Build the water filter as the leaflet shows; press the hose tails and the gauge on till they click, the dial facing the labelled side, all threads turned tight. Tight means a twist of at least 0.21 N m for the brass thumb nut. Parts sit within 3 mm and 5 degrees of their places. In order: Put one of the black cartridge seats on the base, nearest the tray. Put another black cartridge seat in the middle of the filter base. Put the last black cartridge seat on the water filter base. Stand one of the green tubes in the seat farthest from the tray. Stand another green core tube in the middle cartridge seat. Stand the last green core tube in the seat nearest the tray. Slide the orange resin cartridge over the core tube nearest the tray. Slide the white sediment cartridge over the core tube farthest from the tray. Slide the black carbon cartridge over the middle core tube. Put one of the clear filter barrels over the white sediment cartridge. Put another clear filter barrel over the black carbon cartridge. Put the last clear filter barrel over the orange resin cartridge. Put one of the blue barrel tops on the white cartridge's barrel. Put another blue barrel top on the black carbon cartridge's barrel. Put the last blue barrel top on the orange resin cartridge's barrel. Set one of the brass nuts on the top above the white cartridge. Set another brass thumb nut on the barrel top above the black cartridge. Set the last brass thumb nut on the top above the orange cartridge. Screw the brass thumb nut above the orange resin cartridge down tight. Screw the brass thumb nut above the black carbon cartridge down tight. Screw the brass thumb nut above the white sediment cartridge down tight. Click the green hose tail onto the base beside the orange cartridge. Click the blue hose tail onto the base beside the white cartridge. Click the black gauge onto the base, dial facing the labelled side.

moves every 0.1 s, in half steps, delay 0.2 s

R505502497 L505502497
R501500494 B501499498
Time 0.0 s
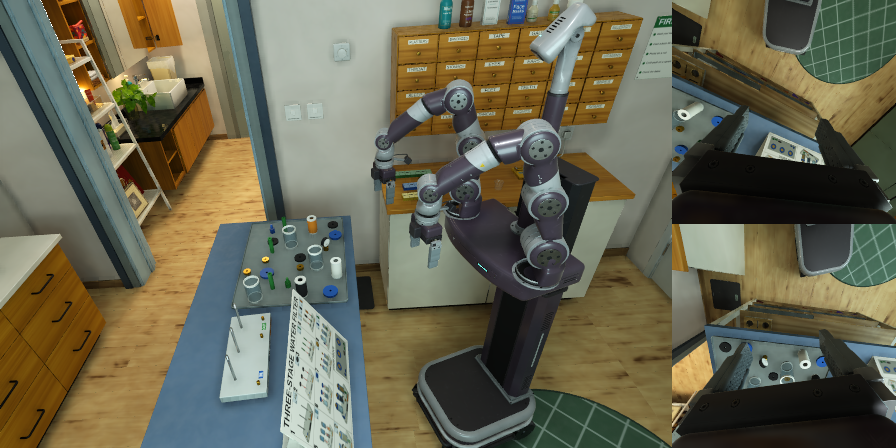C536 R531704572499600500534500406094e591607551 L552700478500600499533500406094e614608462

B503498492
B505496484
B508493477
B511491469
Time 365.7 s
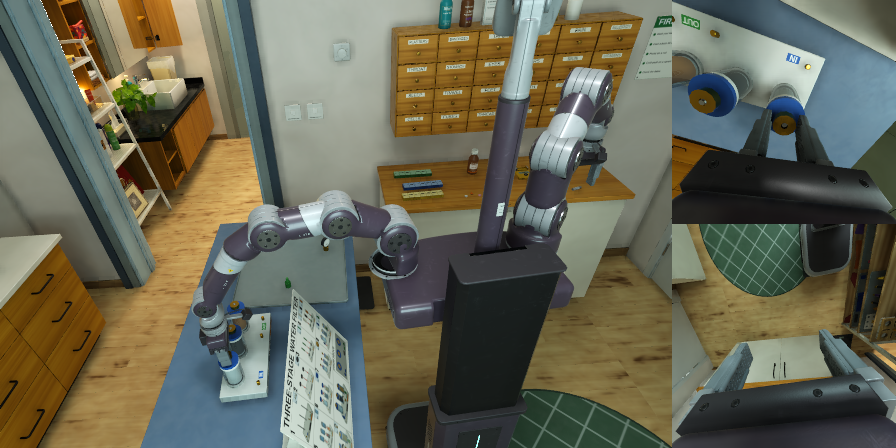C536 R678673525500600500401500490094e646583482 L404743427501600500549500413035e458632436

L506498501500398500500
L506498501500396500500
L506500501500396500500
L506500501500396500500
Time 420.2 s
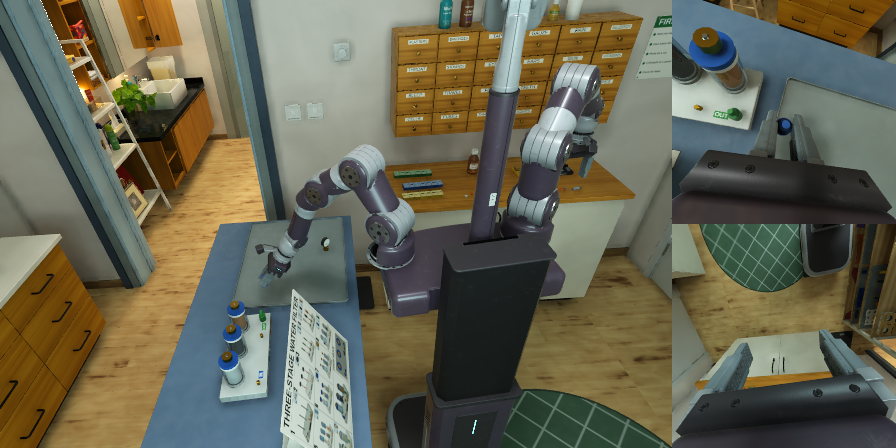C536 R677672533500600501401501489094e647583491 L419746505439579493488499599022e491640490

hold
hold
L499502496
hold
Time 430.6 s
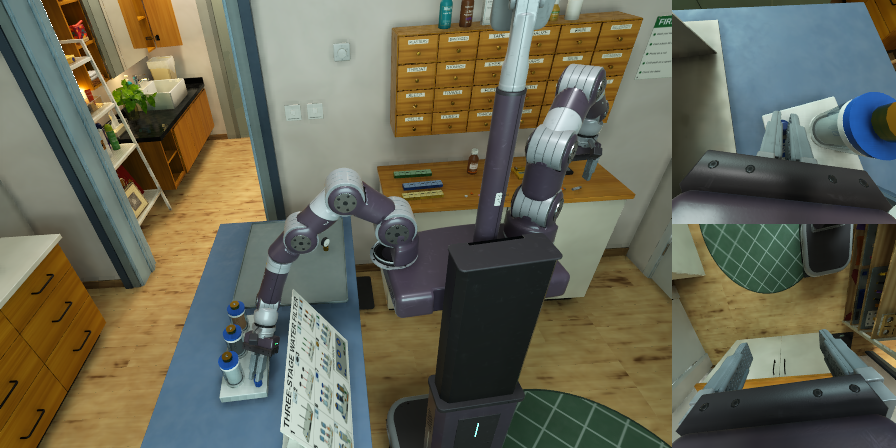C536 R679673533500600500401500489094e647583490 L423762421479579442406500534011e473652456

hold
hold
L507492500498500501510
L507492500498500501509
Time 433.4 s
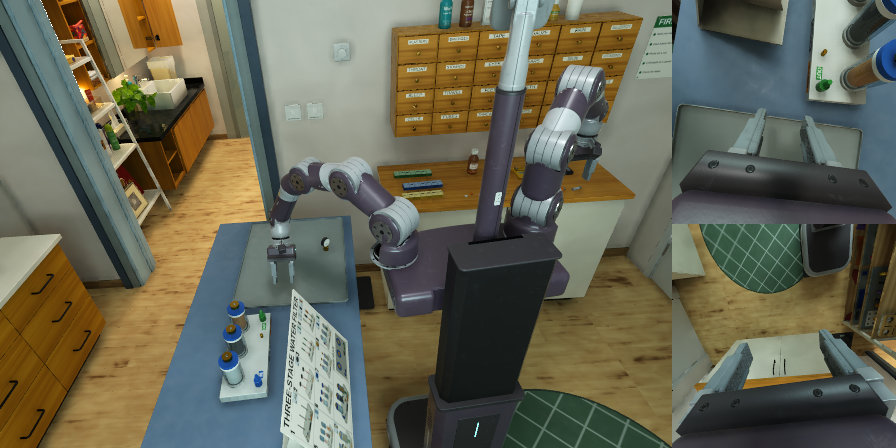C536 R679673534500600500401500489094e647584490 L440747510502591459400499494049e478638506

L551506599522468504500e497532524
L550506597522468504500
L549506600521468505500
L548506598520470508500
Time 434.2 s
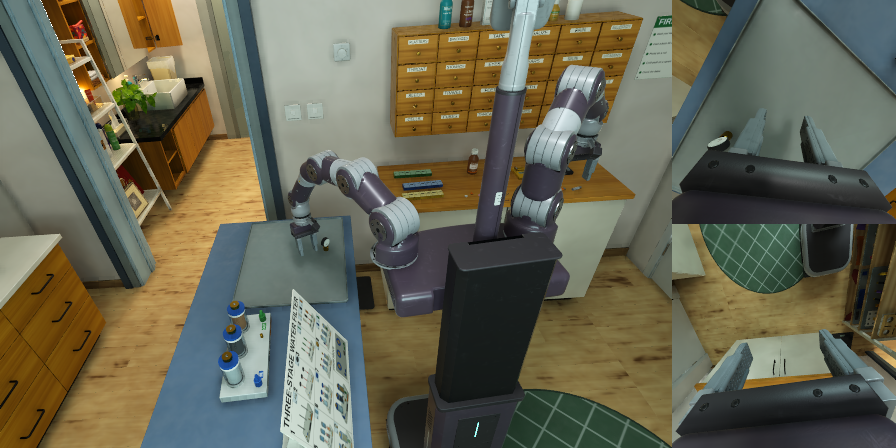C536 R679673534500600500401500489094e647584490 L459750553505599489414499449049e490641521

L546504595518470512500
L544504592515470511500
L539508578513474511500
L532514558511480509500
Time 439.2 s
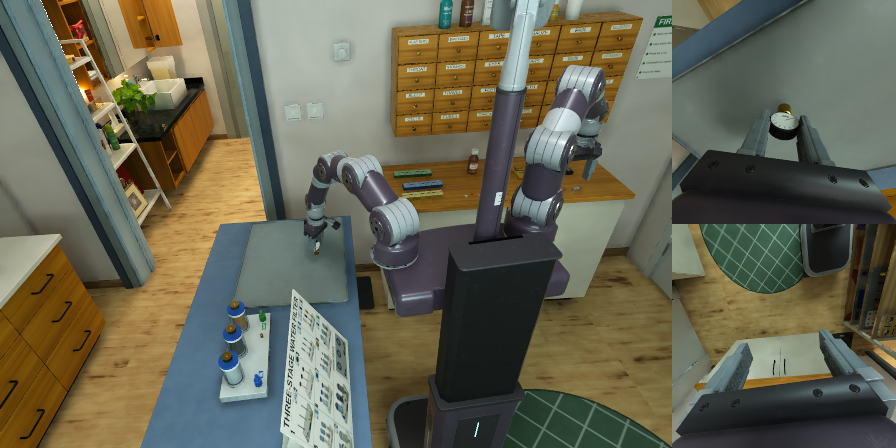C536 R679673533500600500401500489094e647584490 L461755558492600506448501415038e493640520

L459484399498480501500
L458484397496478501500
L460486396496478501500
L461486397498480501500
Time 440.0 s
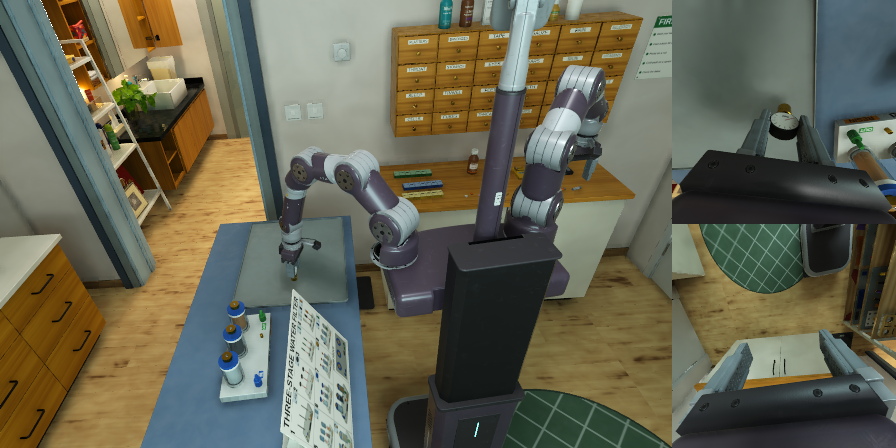C536 R679673533500600500401500489094e647584490 L442749516491600503475501403038e478627497

L459484399498478501500
L459486399498480501500
L459486399498480501500
L459484399498480501500
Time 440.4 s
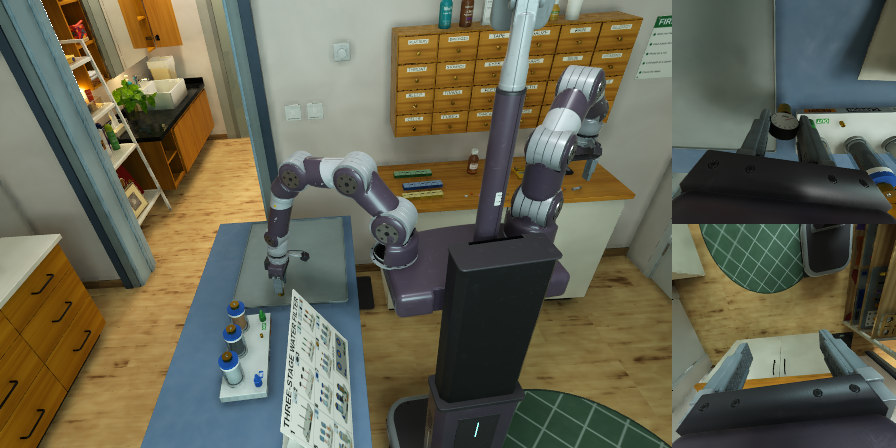C536 R679673533500600500401500489094e647584490 L433746494491600502490501401038e472623483

L462484402496480501500
L466490408496482501500
L473504424498484501500
L480520445498488501500
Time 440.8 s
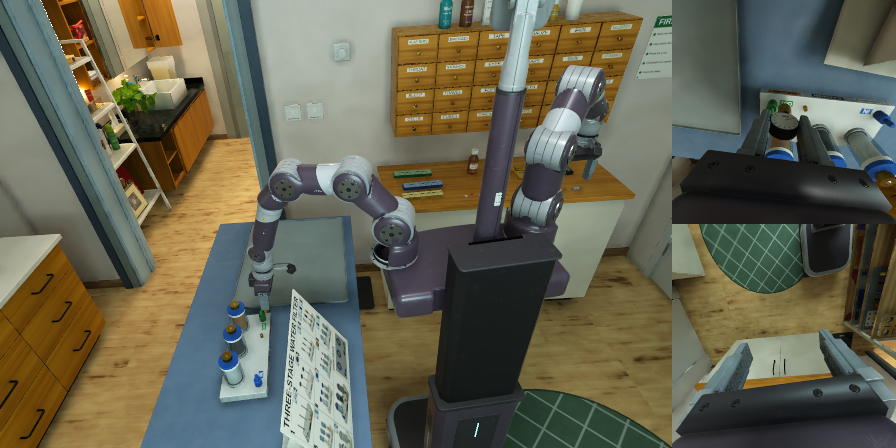C536 R679673533500600500401500489094e647584490 L423744472491600500505500400038e468622469

L488534467498494501500
L496540483
L503538493500498503500
L503528498
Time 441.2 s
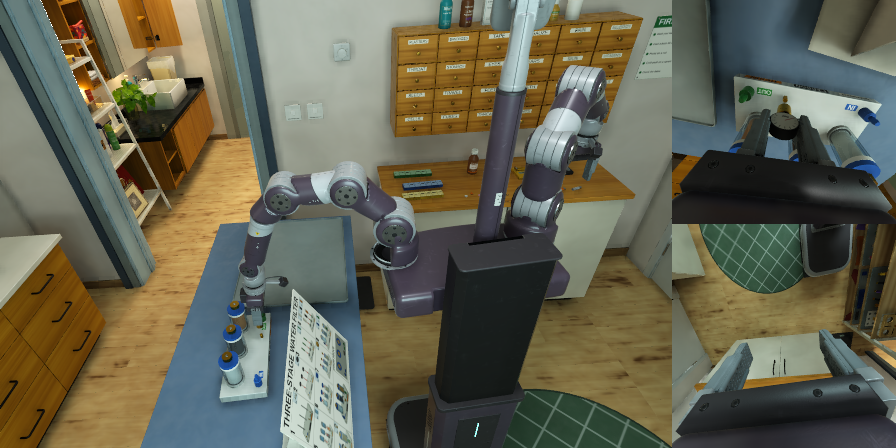C536 R679673533500600500401500489094e647584490 L420751466491600499510500400038e465629464

L504516499
L504504499500500500500
R504502502
hold
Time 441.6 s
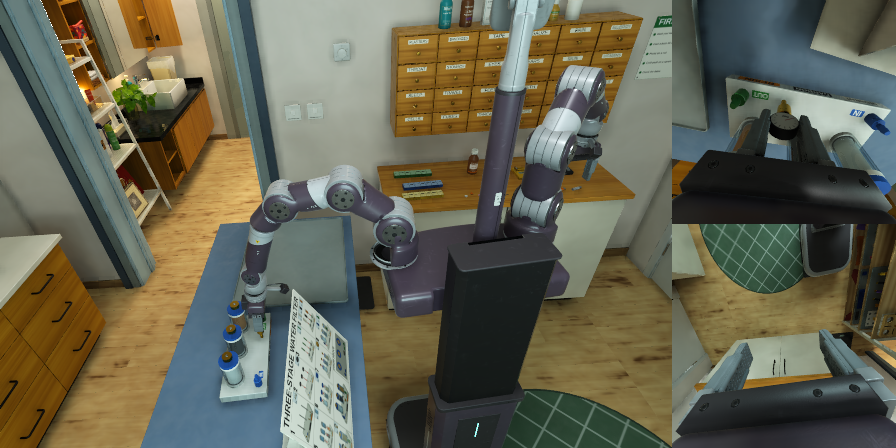C536 R679673533500600500401500489094e647584490 L420755466490600499510500401038e464632464

hold
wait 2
L504498502
hold
hold
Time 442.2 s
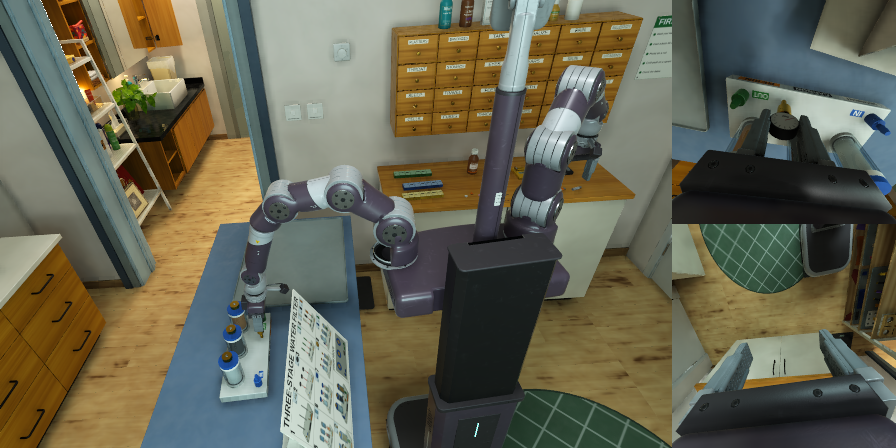C536 R679673533500600500401500489094e647584490 L420754466491600499510500401038e464632464

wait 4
L506508498
L506516498
L504518499498502501500
L502514499
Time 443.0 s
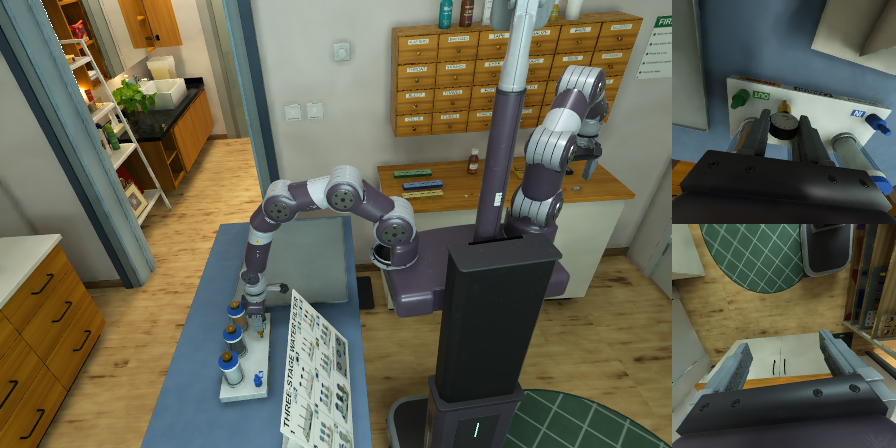C536 R679673533500600500401500489094e647584490 L420756466491600499510500401038e463634464

L504512499
L506510498
L506506498
hold
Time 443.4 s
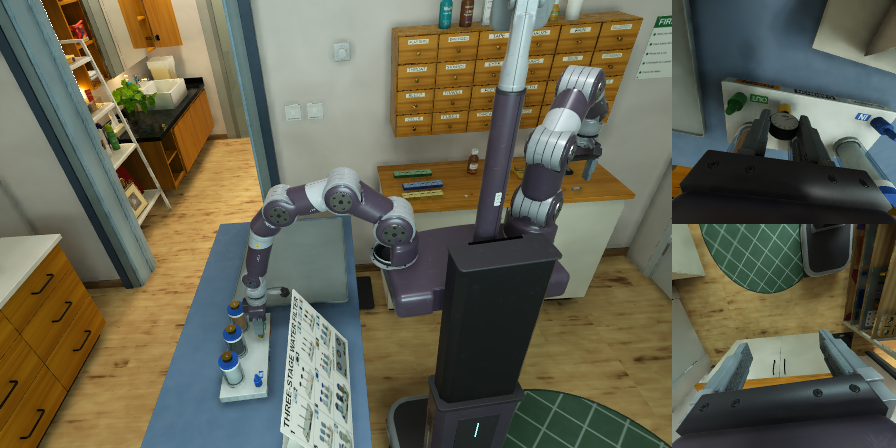C536 R679673533500600500401500489094e647584490 L420759466490600499509500400038e463637464

L504500499
hold
hold
L504504499
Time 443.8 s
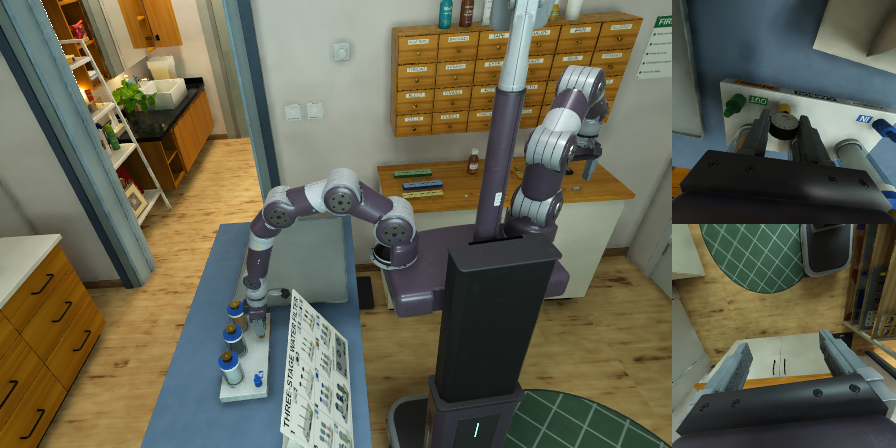C536 R679673533500600500401500489094e647584490 L420760466490600499509500400038e462637464

L504512499
L504516499
L506514498
L506520498
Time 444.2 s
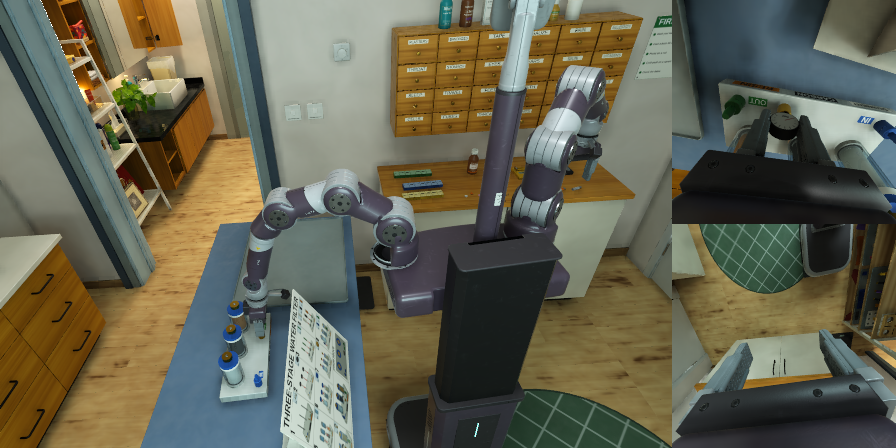C536 R679673533500600500401500489094e647584490 L420761466490599499509500400038e462639464

L507526500
L509526499
hold
hold
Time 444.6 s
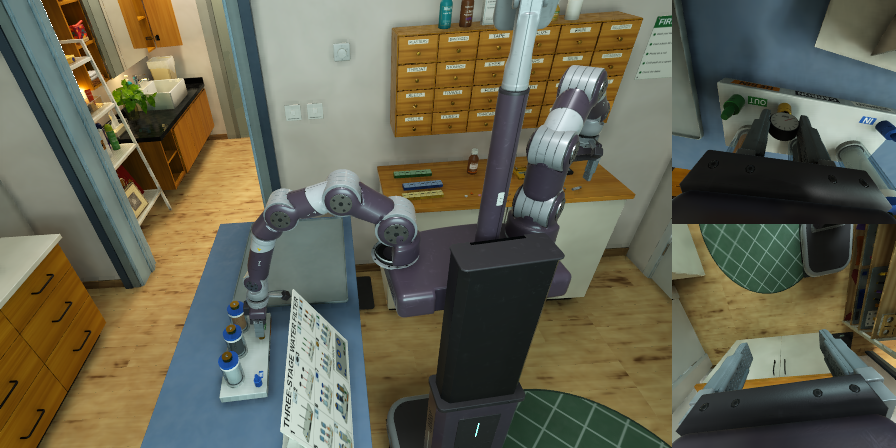C536 R680674533500600500401500489094e647584490 L420762466488599499509500400039e462640464

hold
L507516500
L509508499
L509504499
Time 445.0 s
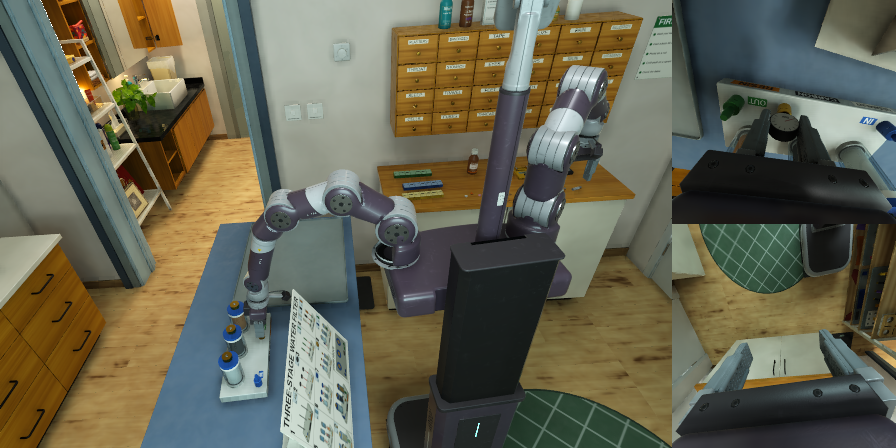C536 R679674533500600500401500489094e646584490 L420762466489599499509500400038e462640464

L507500500
L507498500
L507496500
hold
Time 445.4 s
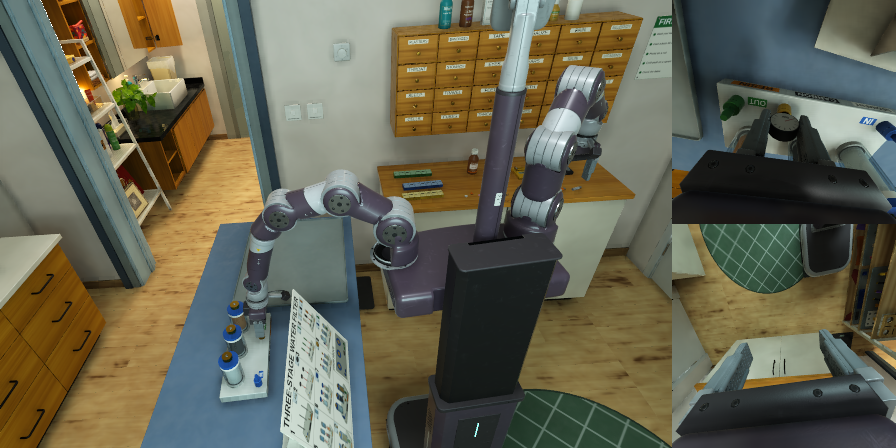C536 R678673533500600500401500489094e647584490 L420762466490599499509500400038e462639464

hold
L506496498500500500510
L506492498500500500509
L504470499
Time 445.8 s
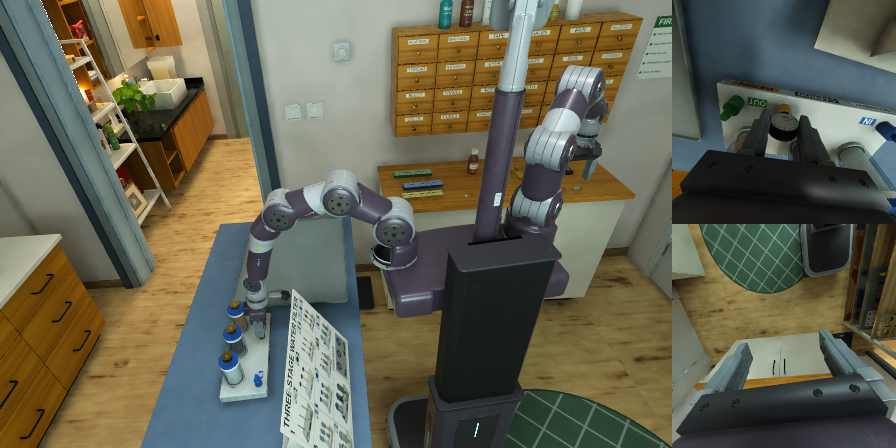C536 R679673533500600500401500489094e647584490 L420762466490600499509500400041e462639464

L506444501
L507418507498498501500
L510406517498494501540
L519412540500490503540
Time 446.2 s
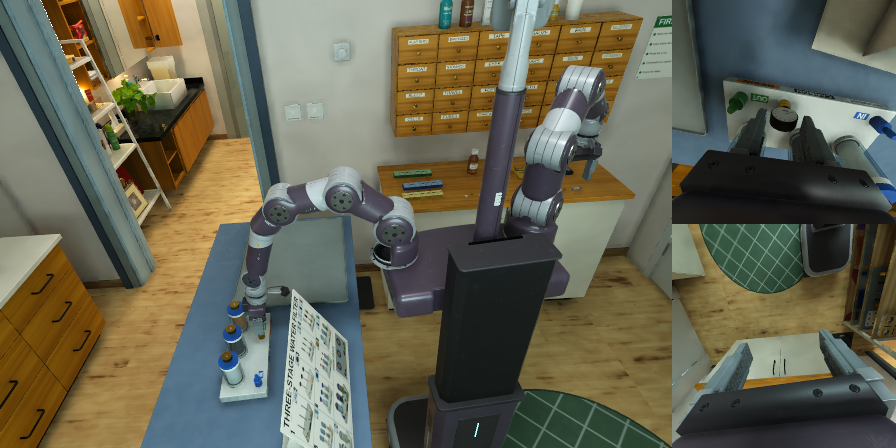C536 R679673533500600500401500489094e647584490 L421753466490599499509500400047e465628465

L530426562498486504540
L535440580496482505511
L537450589497480507500
L538456588497480507500
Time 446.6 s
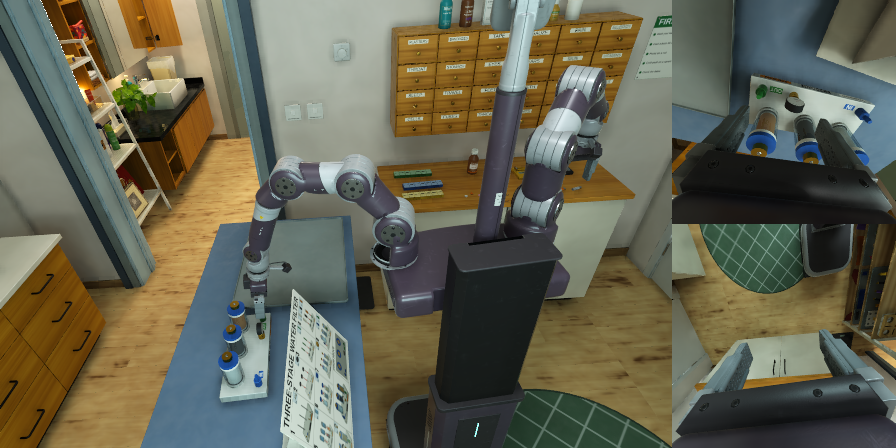C536 R679673533500600500401500489094e647584490 L425734479486599497519500402094e474614473

L537460579497482507500
L530470562499486506500
L523480543500490503500
L515490521
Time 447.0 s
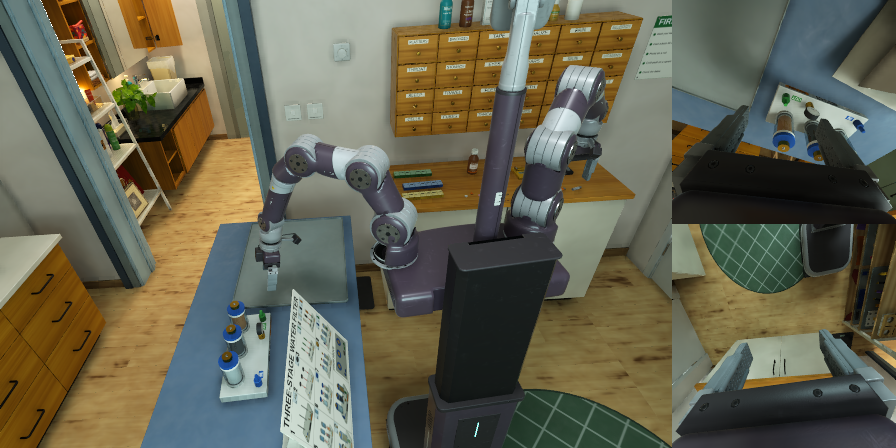C536 R679673534500600500401500489094e647584490 L431726494482598494531499405094e483608483

hold
hold
hold
hold
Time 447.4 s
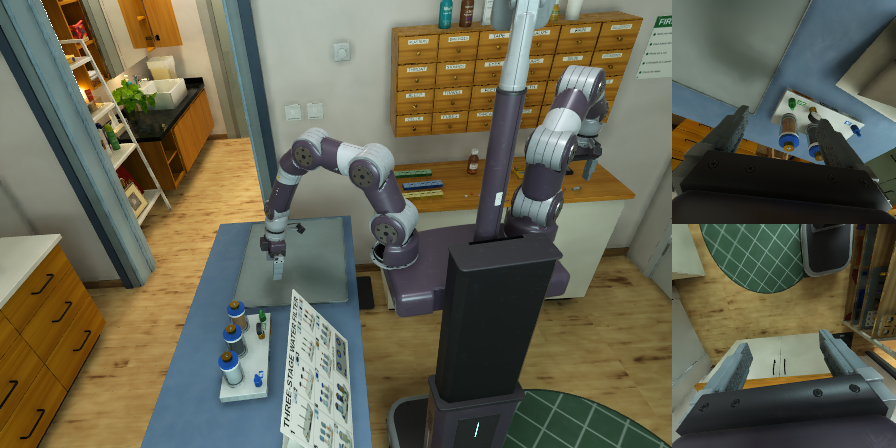C536 R679673533500600500401500489094e647584490 L432724498482598493534500406094e484608484

hold
hold
L508500497
hold
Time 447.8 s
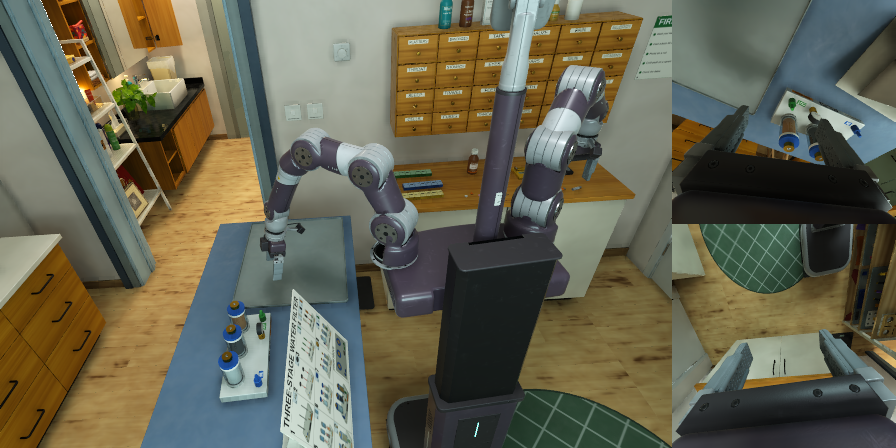C536 R679673533500600500401500489094e647584490 L433724498482598493533500406094e484608484

L506500498
hold
hold
hold
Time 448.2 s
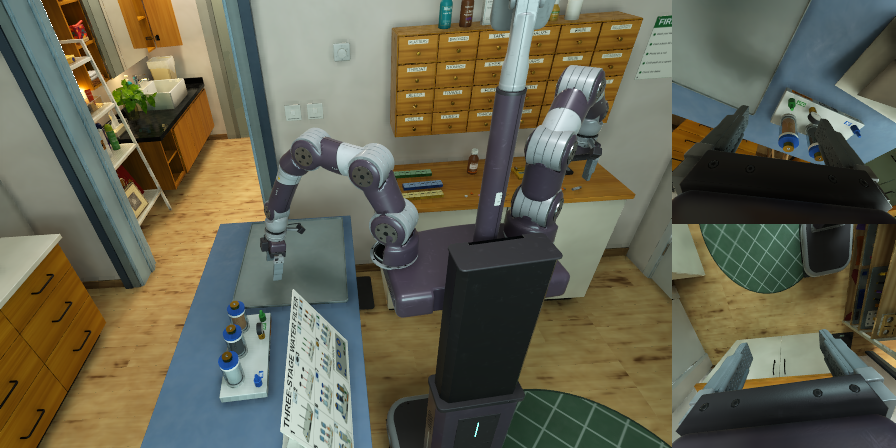C536 R679673533500600500401500489094e647584490 L433724498482598493533500406094e484608484

hold
hold
hold
hold
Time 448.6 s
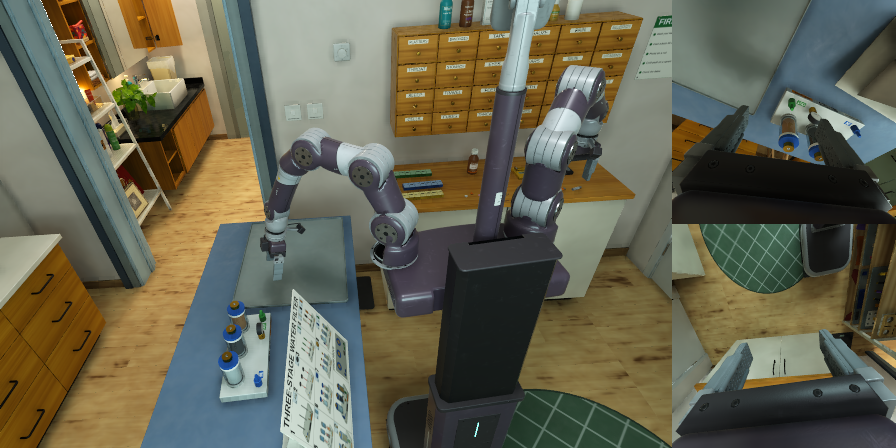C536 R679673533500600500401500489094e647584490 L433724498482598493533500406094e484608484

hold
hold
hold
hold
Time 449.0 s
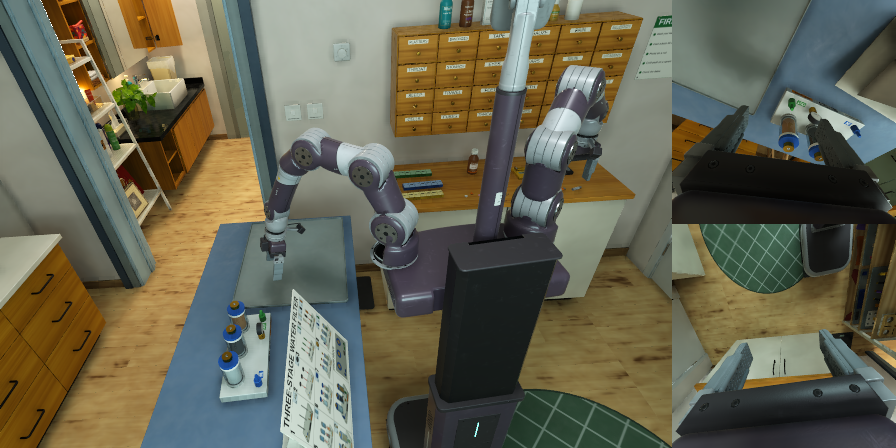C536 R679673533500600500401500489094e647584490 L433724498482598493533500406094e484608484

done
